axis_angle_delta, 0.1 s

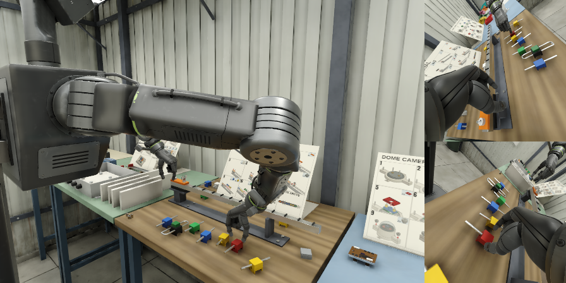R 433 -267 47, 0 0 -100, 0 100 0, 20, tips 13 17 105, 13 62 105, 6 36 62, -8 34 55, -18 33 50. L 484 119 137, 1 1 -100, -38 93 0, 20, tips 12 -17 104, 13 -62 106, 6 -36 62, -8 -34 55, -18 -33 50. Base. Camera -132 -663 454, 74 65 -17, 66 -75 -1

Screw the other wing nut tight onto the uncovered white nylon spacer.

right position: 0.0 0.0 -0.1; gripper: 2.0; thumb: 0.0 0.0 0.0; index: 0.0 0.0 0.0; middle: 0.0 0.0 0.0; ring: 0.0 0.0 -0.1; little: 0.0 0.0 0.0
left position: -2.8 0.9 -1.5; rotation: -0.02 0.02 -1.00 18.0; thumb: 0.0 0.0 0.0; index: 0.0 0.0 0.0; middle: 0.0 0.0 0.0; ring: 0.0 0.0 0.1; little: 0.0 0.0 0.0
base: 0.0 0.0 0.0
